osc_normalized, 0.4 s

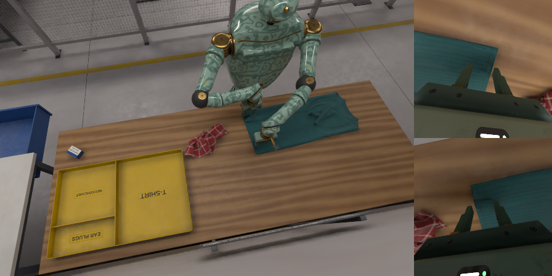R 328 -111 61, 0 0 -100, -8 100 0, 46. L 538 -96 62, -1 0 -100, 1 -100 0, 46. Base. Camera 943 -457 1137, -42 5 -91, 18 98 -3

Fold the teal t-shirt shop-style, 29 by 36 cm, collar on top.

[-0.004, 0.011, -0.020, -0.002, 0.001, -0.048, 0.11, 0.002, -0.043, -0.023, -0.004, 0.003, 0.042, 0.12, 0.000, 0.000, 0.000]
